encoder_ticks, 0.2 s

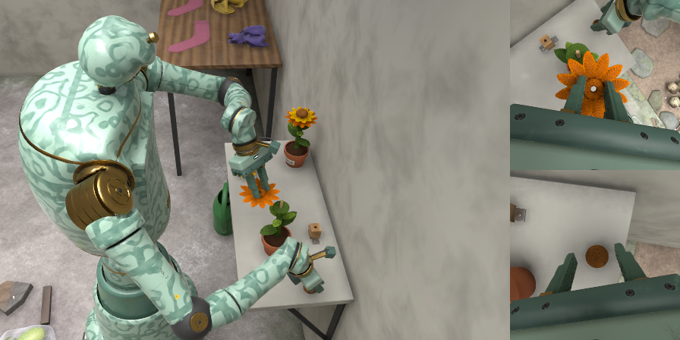R joints 40 35 -48 88 63 -77 -144, 553 -212 48, 41 17 -90, 39 -92 0, 58. L joints 72 13 -69 115 95 -115 -100, 407 -56 266, 28 -33 -90, -75 -66 1, 28. Torso joints 380. Base. Camera 277 -825 1131, 10 70 -71, 99 -10 5
2505,2441,1500,3048,2762,1172,415,58,2866,2191,1267,3353,3126,737,913,28,380,0,0,2048

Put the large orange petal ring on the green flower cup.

2505,2442,1501,3050,2762,1170,416,58,2865,2191,1270,3354,3124,737,912,22,379,0,0,2048
